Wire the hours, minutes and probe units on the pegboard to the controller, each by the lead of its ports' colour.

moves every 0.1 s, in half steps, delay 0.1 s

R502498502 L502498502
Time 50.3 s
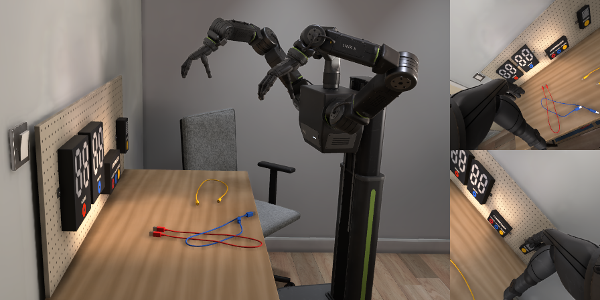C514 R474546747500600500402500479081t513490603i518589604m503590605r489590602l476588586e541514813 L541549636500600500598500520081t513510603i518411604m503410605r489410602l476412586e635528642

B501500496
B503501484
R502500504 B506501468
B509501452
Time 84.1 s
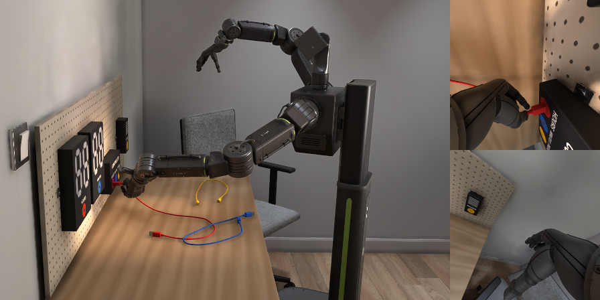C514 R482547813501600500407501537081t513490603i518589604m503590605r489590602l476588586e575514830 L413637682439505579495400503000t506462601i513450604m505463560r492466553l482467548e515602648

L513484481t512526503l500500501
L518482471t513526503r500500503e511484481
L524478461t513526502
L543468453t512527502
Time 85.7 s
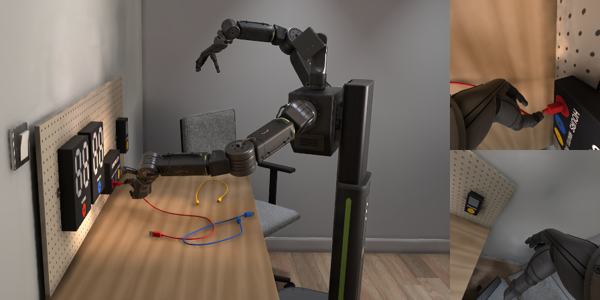C514 R481547813501600500407501537081t513490603i518589604m503590605r489590602l476588586e577514830 L420640683447513584488401508016t528480603i512442605m505463562r492466556l482467550e518598643

Lt480518499 B488495518
L514490499500500502500t480520499i500497501 B501500499
Lt480517498i500497500 B507502491
L524490475502496506500t476517499 B507503491
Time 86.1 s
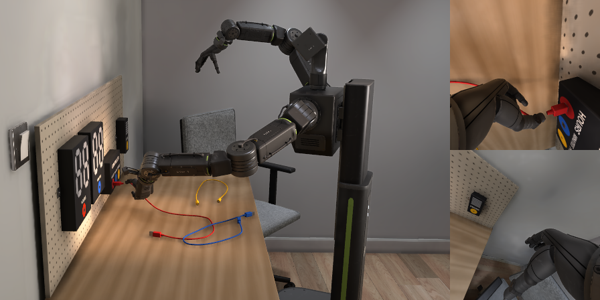C514 R481548811501600500406501535081t513490603i518589604m503590605r489590602l476588586e578514830 L422640683446515583486401508018t529483604i512442605m505463562r492466556l482467550e520599644

L521490477t476516499i500499500
Lt477515499
Lt480515499
Lt483513499
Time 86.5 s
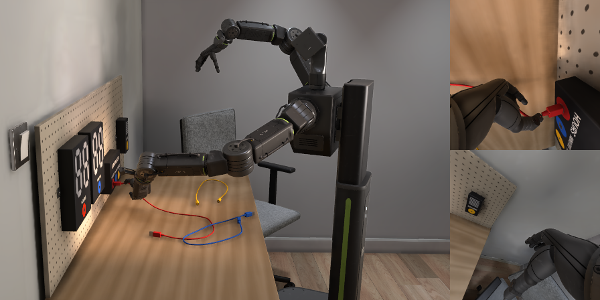C514 R481547812501600500407501537081t513490603i518589604m503590605r489590602l476588586e577514830 L420640683448515584484402508018t526482603i512439605m505463562r492466556l482467550e517599645

L518484495500498508500
Lt483514500
Lt483513500
L510492503500500500500t483512500
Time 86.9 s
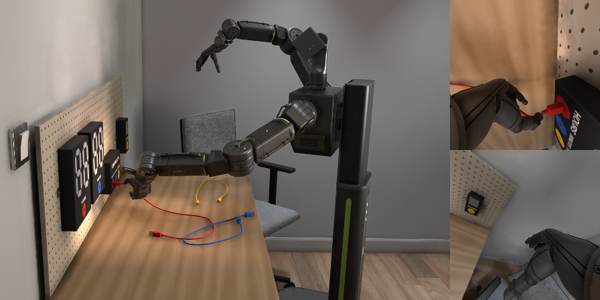C514 R481547813501600500407501537081t513490603i518589604m503590605r489590602l476588586e577514830 L420640684448514584485401508018t527481602i512438606m505463562r492466556l482467550e517599645

hold
L510492501500500502500t482512500
Lt480511499
Lt479510499
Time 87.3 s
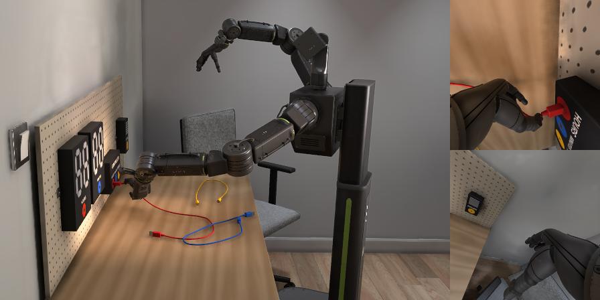C514 R482546813501600500407500537081t513490603i518589604m503590605r489590602l476588586e576514830 L420641684448515584483402507019t526482602i512438606m505463562r492466556l482467550e515600647

Lt477510498
Lt477509498
Lt476508498
Lt475508498
Lt474508498
Lt473508497
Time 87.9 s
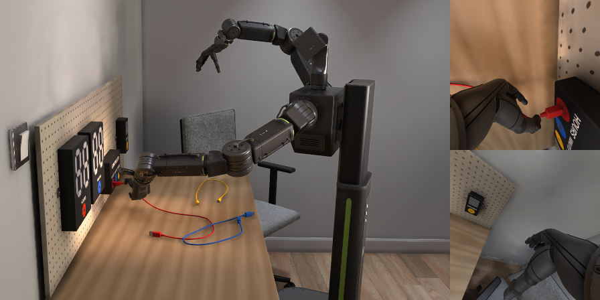C514 R482547813501600500407501537081t513490603i518589604m503590605r489590602l476588586e576514830 L419641684448515584484402507019t522482602i512438606m505463562r492466556l482467550e515600647

Lt473507496
Lt472507496
Lt486503499
Lt510496504
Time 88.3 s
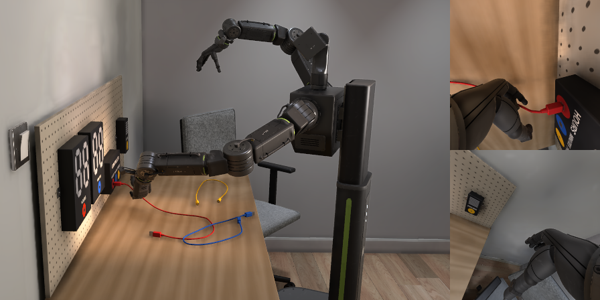C514 R483546813500600500407500537081t513490603i518589604m503590605r489590602l476588586e576514830 L421639684448514584485401507024t498487600i512438606m505463562r492466556l482467550e516599646

L496504502t517495505
Lt514495503
hold
Lt503499500
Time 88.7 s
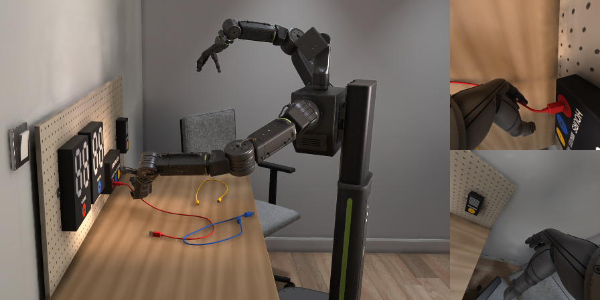C514 R482547813501600500407501537081t513490603i518589604m503590605r489590602l476588586e575515830 L421640684448514584485401508022t508485604i512439606m505463562r492466556l482467550e516600646

hold
Lt501500500
hold
hold
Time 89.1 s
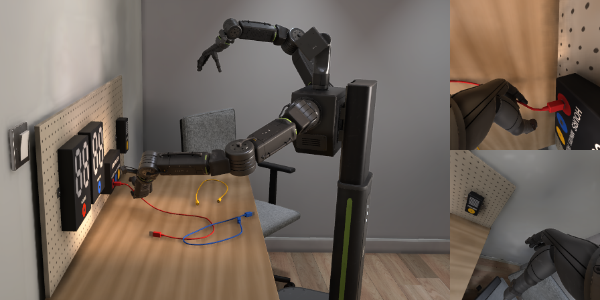C514 R483546813500600500407500537081t513490603i518589604m503590605r489590602l476588586e575515830 L421639684448514584486401508020t512483604i512439606m505463562r492466556l482467550e516600646

hold
L502496500500498502500t500498500i500504500
L498494498502496504500t500496500i500506500
L492492496504494508500t500496500i500506500
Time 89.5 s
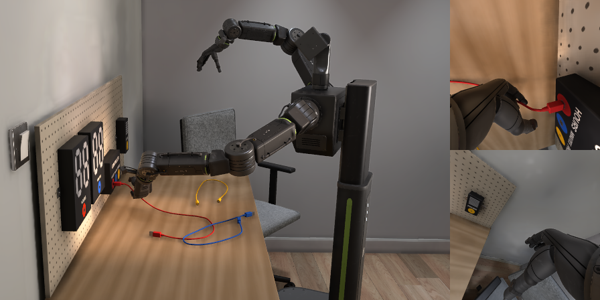C514 R483546813500600500407500537081t513490603i518589604m503590605r489590602l476588586e575515830 L421639684447514584486401508019t512483604i512439606m505463562r492466556l482467550e516600646

L488492493505494512500t500496500i500505500
L484490493505492514500t500496500
L484490493507490514500t500501500
L486490493505492512500t500494499i501508498r500500499l500500499
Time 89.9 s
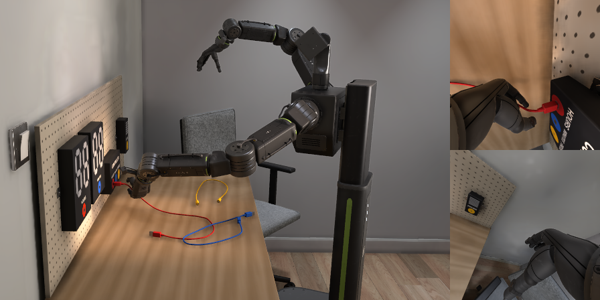C514 R482546813500600500407500537081t513490603i518589604m503590605r489590602l476588586e575515830 L418638683444509582491400505011t513478604i513445606m505463562r492466556l482467550e517601646

L488492495505492510500t500498500i500500499l500501500
L492492498504494508500i500499500
L496494500504496506500
hold
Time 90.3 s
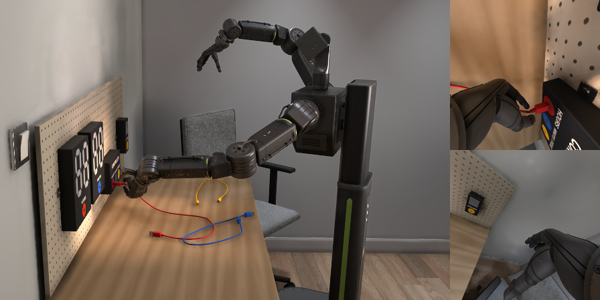C514 R483546813500600500407500537081t513490603i518589604m503590605r489590602l476588586e575515830 L416637682440503580497400502007t513475604i513449604m505463562r492466555l482467550e517602646

L500496498l500499500
L502498500500500502500
L502498500
hold
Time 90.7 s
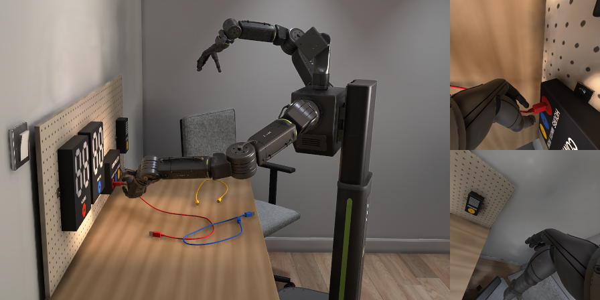C514 R483546813500600500407500537081t513490603i518589604m503590605r489590602l476588586e575515830 L415637682439501579499400500008t513476604i513446605m505463562r492466555l482467550e517602646

Lr500500501
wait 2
L504496502t500495500i500505500
hold
Li501505500
L504496500t500496500i501506500
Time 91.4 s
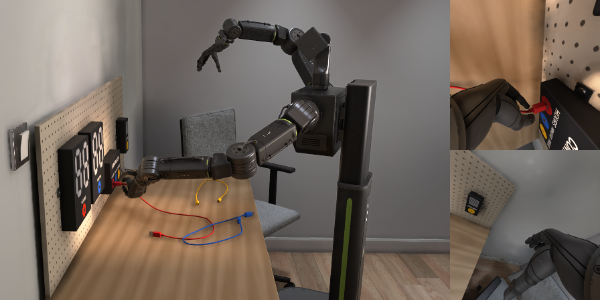C514 R483546813500600500407500537081t513490603i518589604m503590605r489590602l476588586e575515830 L415637682439500579500400500006t513474604i513448606m505463562r492466556l482467550e517602646

Lt500496500
Lt500496500i500505500
Li500501499
Lt501491497i502512496r500500499l500500499
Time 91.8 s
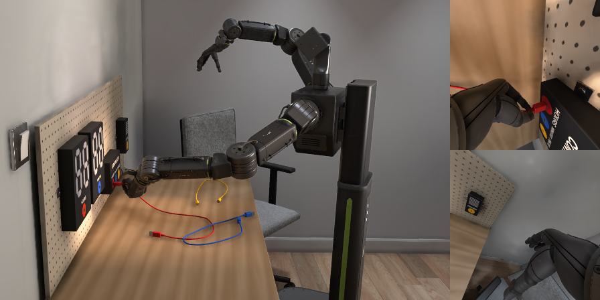C514 R483546813500600500407500537081t513490603i518589604m503590605r489590602l476588586e575515830 L415637682439500579500400500000t513469605i514453606m505463562r492466556l482467550e517602646

L500498502t502482493i504521491m500500497r500500497l500500498
L498498502t503475489i505526487l501500498
L496496502l501500498
L492496500t504473487i506527485m500500497r500500498l501499498
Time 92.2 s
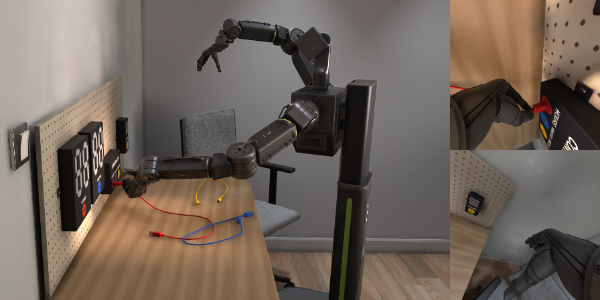C514 R483546813500600500407500537081t513490603i518589604m503590605r489590602l476588586e575515830 L415637682439500579500400500000t512468605i514456606m505463561r492466554l482467549e517602646

L488496499t504471485i506530482r500500498
L484496499t505470484i507531481m500500497r500500498l500500498
L482496497m500500498r500500498l500500498
L482498495m500500498r500500498
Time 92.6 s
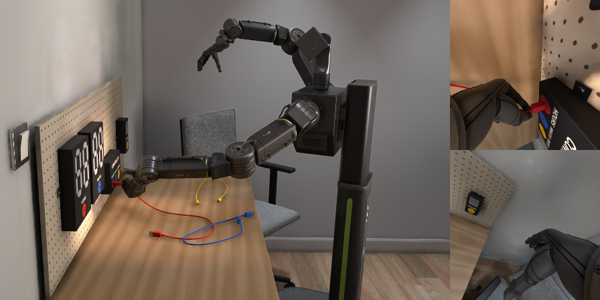C514 R483546813500600500407500537081t513490603i518589604m503590605r489590602l476588586e575515830 L414637682440501580499400500000t510465603i514457605m505463557r492466551l482466546e516602648

L480496493
L478494493t509478488i506528482m500500498r500500498l500500498
hold
L481494491
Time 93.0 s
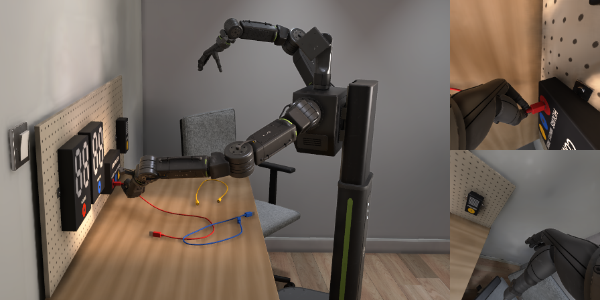C514 R484546813500600500407500537081t513490603i518589604m503590605r489590602l476588586e575515830 L413637683440501580499400501000t506459601i514459605m505463555r492466549l482466545e514603650

hold
Lm500499499r500499499l500499499
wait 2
L481494491t511474483i508533476r499499500
L479494489t512472482i509534474
L479494491t512472481
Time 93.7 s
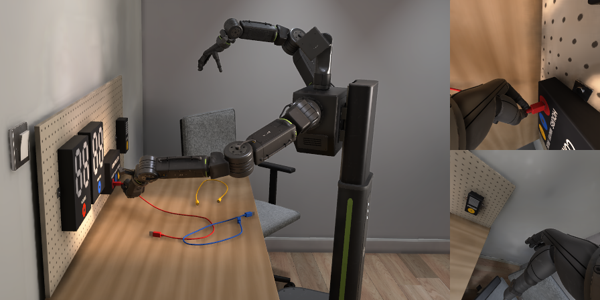C514 R484546814500600500407500537081t513490603i518589604m503590605r489590602l476588586e575515830 L413637683440501580499400501000t506459601i514459605m505462553r492465547l482465543e514603650

L476492493t510476483r500499499
L477492491t510479485i508533474m500501500
hold
L477490489r500499500
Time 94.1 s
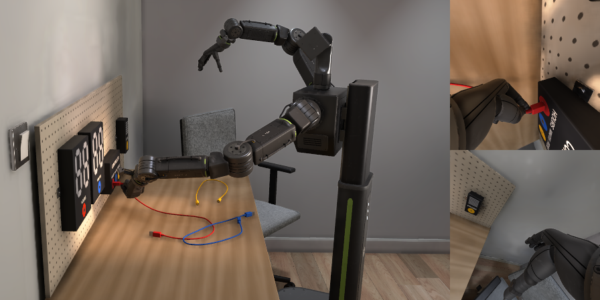C514 R484546814500600500407500537081t513490603i518589604m503590605r489590602l476588586e575515830 L413637683440502580499400501000t507452598i515461604m505461553r491464547l482465543e513603651

hold
hold
hold
hold
L487492491t509483489i507529479l500500501
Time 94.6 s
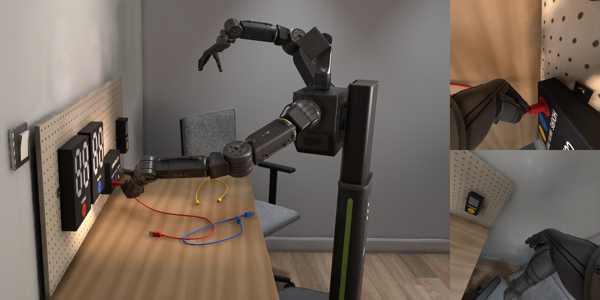C514 R484546814500600500407500537081t513490603i518589604m503590605r489590602l476588586e575515830 L413638683440502580499400501000t507452598i515461604m505461553r492464547l482465542e513603651

L494494496500498502500t507499499i503513492m500502504r500500502l501502502
L498496498t505519505i499491500m500504506r500503505l501501504
L504496500500500500500t504525506i498482501m500501506r500503506l501502506
Lt506528507i498479502m500500504r500502506
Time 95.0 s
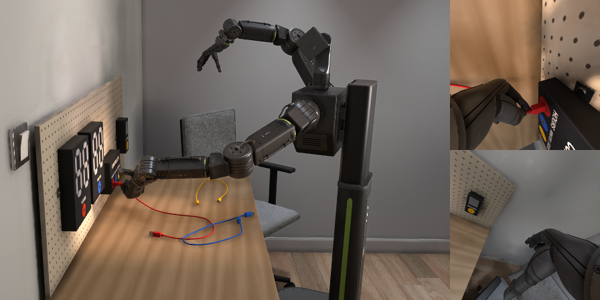C514 R482546813500600500407500537081t513490603i518589604m503590605r489590602l476588586e575515830 L413638683440502580499400501000t507456598i515460603m505464556r492465550l482467545e514603650

Lt508529506m500500502
Lt510528505i499494501m500500502
Lt513528504r500500501l500500501
Lt514528503i500502500m500500502
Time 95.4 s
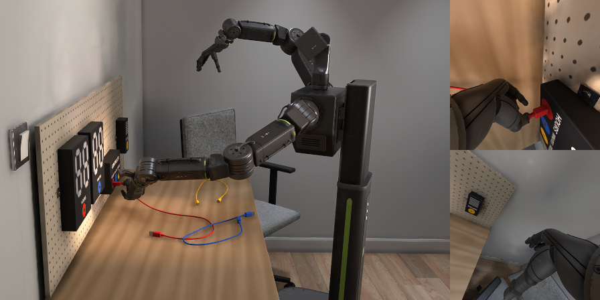C514 R482546813500600500407500537081t513490603i518589604m503590605r489590602l476588586e575515830 L414639683440502580498400502004t507468601i513441605m505464560r492466555l482468549e515603648

Lt514529503m500500502
Lt514531503
Lt515532503
Lt516531502
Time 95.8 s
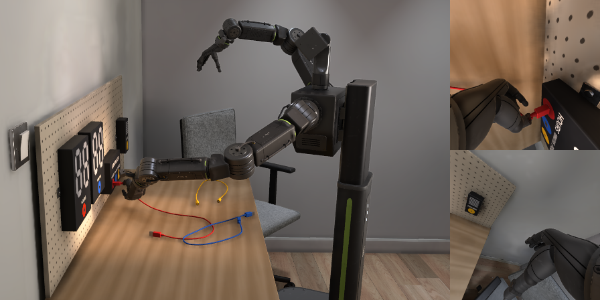C514 R482546813500600500407500537081t513490603i518589604m503590605r489590602l476588586e575515830 L414639683440502580498400502006t509471602i513442605m505464562r492467555l482468550e515603648

Lt517530501
Lt518530501
Lt518530500
Lt518531500
Lt510517503i500503500
L494484500t503505502i500505500
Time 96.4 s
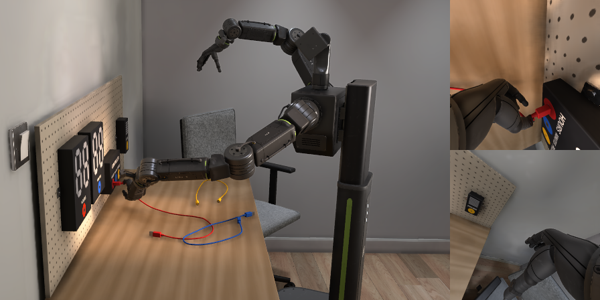C514 R483546813500600500407500537081t513490603i518589604m503590605r489590602l476588586e575515830 L414640683441502580498400502009t511474603i513442605m505464562r492467555l482468550e516603648

L496488500t502501502i500505500
L500498500502498502500t503505501i500502499
L504508500t505499500i501509497m500500499r500500499l500499499
L506512500500496502500t506491497i503516495m500500497r500500498l501500498
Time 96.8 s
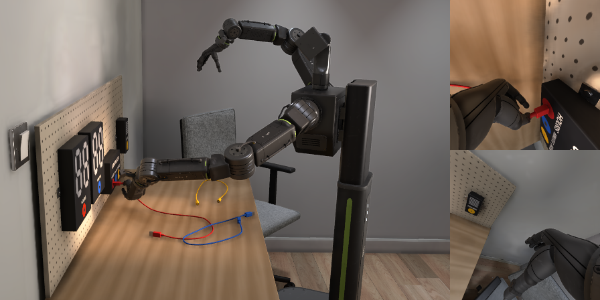C514 R483546813500600500407500537081t513490603i518589604m503590605r489590602l476588586e575515830 L414639683440501580499400501000t509469603i513448605m505463562r492467555l482468550e516603648

L506512500t506483494i504521492r500500497
L506510500t505483493i503517492m500500497l501500498
L504508500t502507503i498489504m500500502r500500502l500500501
L504506500t502508503i498488504r500500502
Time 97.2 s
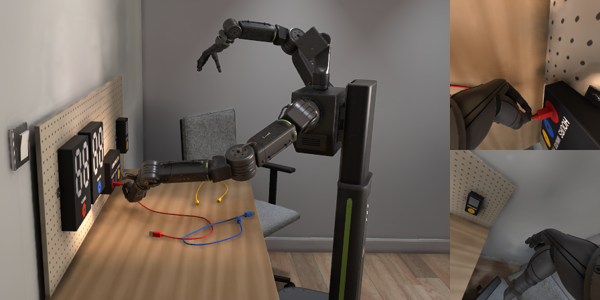C514 R483546813500600500407500537081t513490603i518589604m503590605r489590602l476588586e575515830 L414641683439501579500400501000t511467603i515461601m505463559r492467553l483467548e517604648

Lt503508502
Lt503505501m500500502r500500501l500500501
Ll500500501
hold
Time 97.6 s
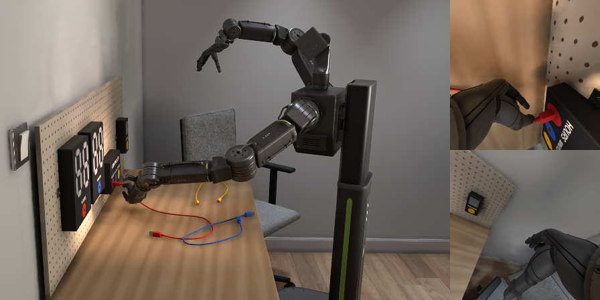C514 R482546813500600500407500537081t513490603i518589604m503590605r489590602l476588586e575515830 L415642683439501579500400501006t511474605i513449605m506463562r492467555l482467549e517605648

Lt503502500
hold
Lt504501500
hold
Lt504504500i500496500
L504496500t504507500i500494500
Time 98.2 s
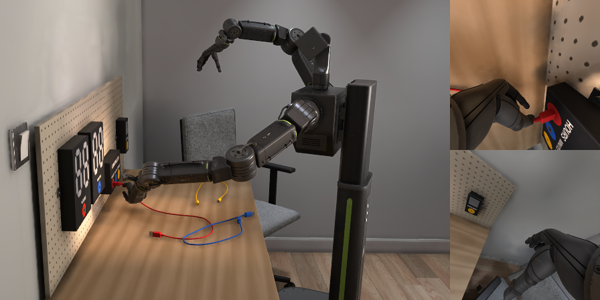C514 R483546813500600500407500537081t513490603i518589604m503590605r489590602l476588586e575515830 L415642683439501579500400501006t512475604i513449605m506464563r492467555l482467550e517605648

L508494502
L512490503t503507501
L516488503t503507501
L518486503
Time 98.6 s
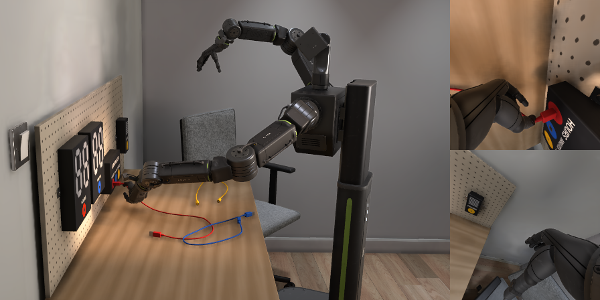C514 R482546813500600500407500537081t513490603i518589604m503590605r489590602l476588586e575515830 L416642683439501579500400501011t515477604i513443605m506463563r492467555l482467550e518604647

L520486503t500507501
L520486503502500502500t497508501
L522486503t495509501
L520486501t492510501
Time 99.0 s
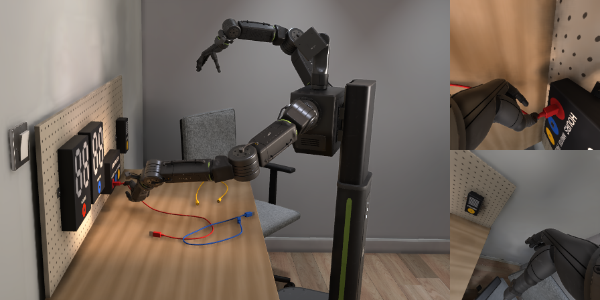C514 R482547813501600500407500537081t513490603i518589604m503590605r489590602l476588586e576515830 L417641684439501579499400501010t520476604i513443605m506463563r492467555l482467550e520603644

L520486501t489510501
L518486501t486511501
L518486501t484512501
Lt482513501
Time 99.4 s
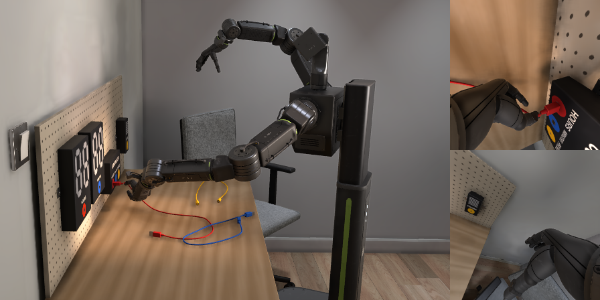C514 R482547813501600500407501537081t513490603i518589604m503590605r489590602l476588586e576514830 L418640684439501579499400500009t522475604i513443605m506463563r492467555l482467550e521602643

Lt480513500
Lt478514500
Lt476514499
Lt475515498
Lt474515498
Lt474515497
Lt475515497
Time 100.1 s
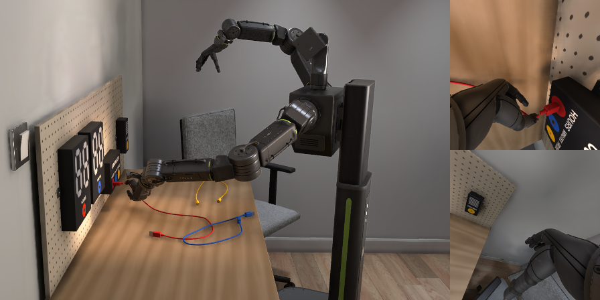C514 R482547813501600500407501537081t513490603i518589604m503590605r489590602l476588586e576514830 L418640684439501579498400500012t517477605i513443605m506463563r492467555l482467550e521602642

Lt475515497
Lt475515496
Lt474515496
hold
Lt474515496
Lt474515496
Lt474515496
Lt473515495
hold
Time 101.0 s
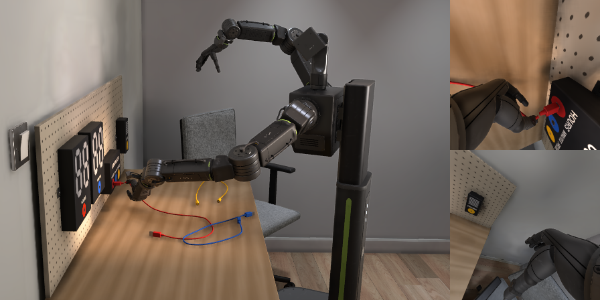C514 R482547813501600500407501537081t513490603i518589604m503590605r489590602l476588586e576514830 L418640684438501579498400500013t515478604i513443605m506463563r492467555l482467550e521602642

hold
Lt473515495
hold
hold
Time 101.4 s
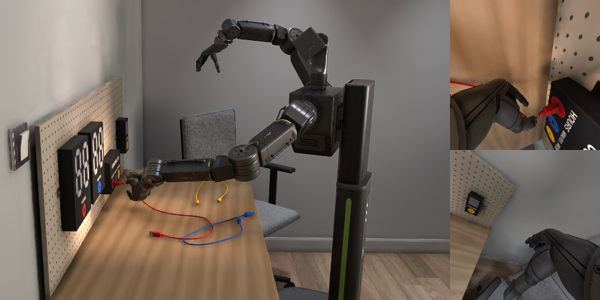C514 R481547813501600500407501537081t513490603i518589604m503590605r489590602l476588586e576514830 L418640684438501579498400500013t514478604i513443605m506463563r492467555l482467550e521602642

hold
hold
hold
hold
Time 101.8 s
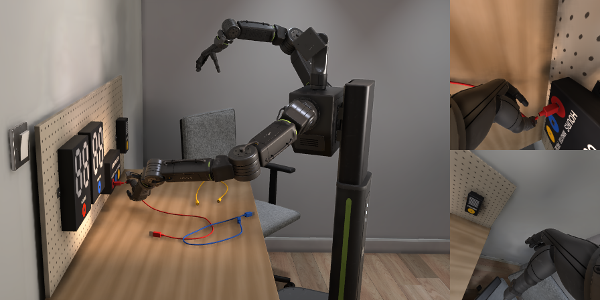C514 R482547813501600500407501537081t513490603i518589604m503590605r489590602l476588586e576514830 L418640684438501579498400500013t514479604i513443605m506463563r492467555l482467550e521602642

hold
hold
hold
hold
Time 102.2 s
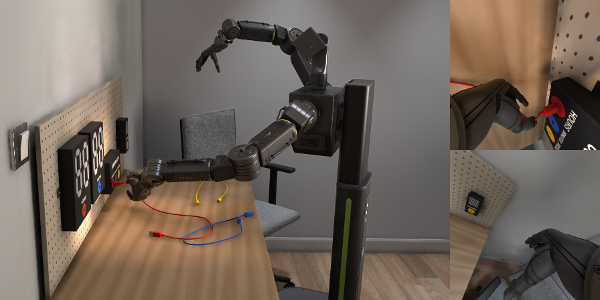C514 R482547813501600500407501537081t513490603i518589604m503590605r489590602l476588586e576514830 L418640684438501579498400500013t514479604i513443605m506463563r492467555l482467550e521602642

hold
hold
hold
hold
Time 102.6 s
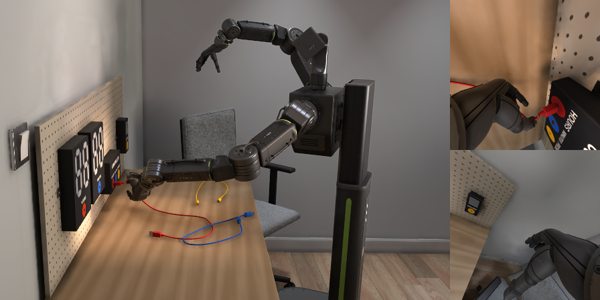C514 R482547813501600500407501537081t513490603i518589604m503590605r489590602l476588586e576514830 L418640684438501579498400500013t513479604i513443605m506463563r492467555l482467550e521602642

hold
hold
L512492499
L506496498t474514496
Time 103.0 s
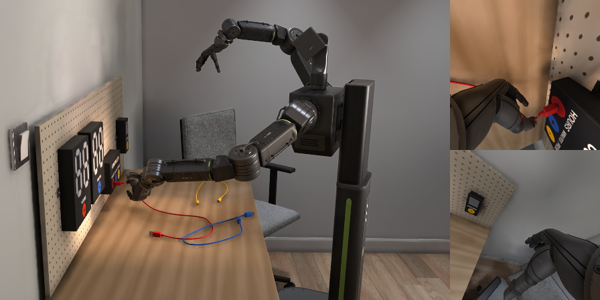C514 R482547813501600500407501537081t513490603i518589604m503590605r489590602l476588586e576514830 L418640684438501579498400500013t513479604i513443605m506463563r492467555l482467550e521602642

L502498498
L500498498
L502498498t479511495
Lt482510496
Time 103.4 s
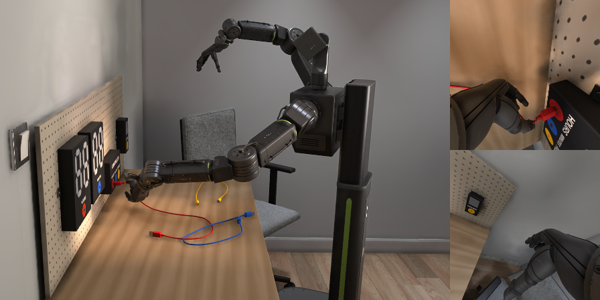C514 R482546813501600500407500537081t513490603i518589604m503590605r489590602l476588586e576514830 L417641683438501579499400500017t507482605i513443605m506463563r492467555l482467550e520603644

L508496502t485509496
Lt487508497
Lt489508498
Lt491507498
Lt492506499
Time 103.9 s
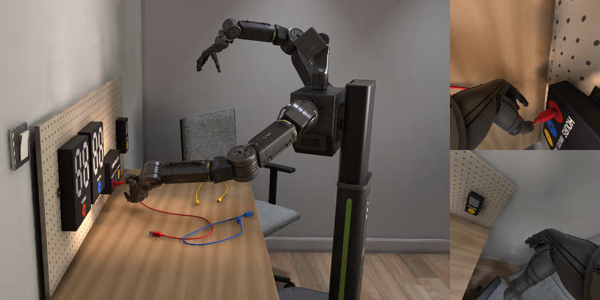C514 R482546813501600500407500537081t513490603i518589604m503590605r489590602l476588586e576515830 L416641683438501579499400500017t506483605i513443605m506463563r492467555l482467550e519604645

Lt493506499
Lt494505499
Lt495505499
Lt495504499
Lt496504500
L506492496t496503500
L508488495t497503500
L509484489t497503500
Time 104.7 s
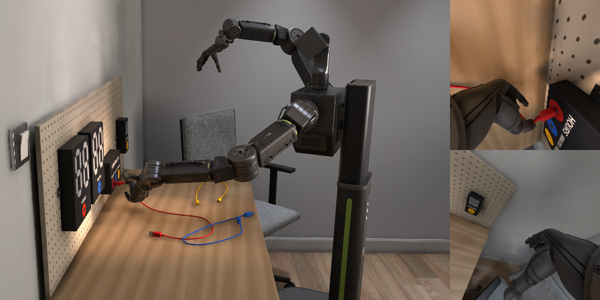C514 R482546813500600500407500537081t513490603i518589604m503590605r489590602l476588586e576515830 L416641683439501579500400500016t509481605i513443605m506463563r492467555l482467550e519604645

L509482487t498503500
L509480483t498504500
L509480481t499505500
L509480481
